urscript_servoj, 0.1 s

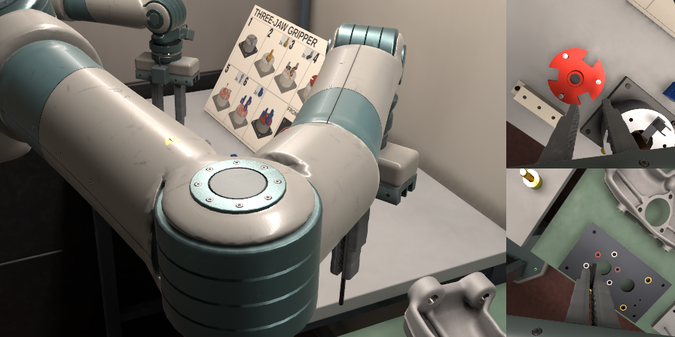R joints 105 96 -103 133 -90 93 -160, 349 -492 238, 0 0 -100, 29 -96 0, 4. L joints 61 47 -75 112 69 -91 -83, 538 249 81, 0 0 -100, 57 -82 0, 36. Torso joints 836. Base. Camera -148 -961 735, 53 70 -48, 80 -60 1
servoj([1.8392, 1.6760, -1.7953, 2.3234, -1.5623, 1.6208, -2.7850]) # right
rq_move(246) # right
servoj([1.0664, 0.8240, -1.3102, 1.9555, 1.2088, -1.5832, -1.4484]) # left
rq_move(183) # left
set_torso([0.836])
set_base([0.000, 0.000, 0.0000])

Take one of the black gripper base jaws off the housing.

rq_move(255) # right
servoj([1.0450, 0.7858, -1.2511, 2.0093, 1.2075, -1.6638, -0.9232]) # left
rq_move(191) # left
set_base([0.000, 0.000, -0.0001])
